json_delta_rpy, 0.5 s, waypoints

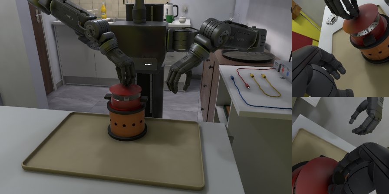R 429 20 215, 1 3 -100, 34 94 3, 20, tips 13 22 104, 18 54 106, 3 55 105, -10 48 103, -23 50 92. L 479 209 219, 0 0 -100, -37 93 0, 27, tips 13 -19 104, 18 -60 105, 3 -59 105, -10 -60 102, -23 -61 92. Base. Camera 1182 211 503, -90 -14 -41, -16 99 0

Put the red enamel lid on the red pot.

{"right": {"position": {"x": -2.0, "y": -0.3, "z": -6.0}, "rotation": {"roll": 1.3, "pitch": 1.0, "yaw": 0.0}, "grip": 0.06, "thumb": {"thumb_x": 2.5, "thumb_y": 21.5, "thumb_z": -7.1}, "index": {"index_x": -1.1, "index_y": -14.5, "index_z": -5.1}, "middle": {"middle_x": 0.3, "middle_y": -7.2, "middle_z": -2.8}, "ring": {"ring_x": 0.0, "ring_y": 0.4, "ring_z": 0.0}, "little": {"little_x": -0.1, "little_y": 0.4, "little_z": 0.0}}, "left": {"position": {"x": -0.6, "y": -0.3, "z": 0.4}, "rotation": {"roll": -0.3, "pitch": -0.3, "yaw": 0.1}, "thumb": {"thumb_x": 0.1, "thumb_y": 0.6, "thumb_z": 0.0}, "index": {"index_x": -0.1, "index_y": -0.3, "index_z": -0.2}, "middle": {"middle_x": 0.0, "middle_y": -0.1, "middle_z": 0.0}, "ring": {"ring_x": 0.0, "ring_y": -0.2, "ring_z": 0.0}, "little": {"little_x": -0.4, "little_y": 0.2, "little_z": -0.1}}, "base": {"forward": 0.1, "left": -0.5, "turn_left": 0.0}}
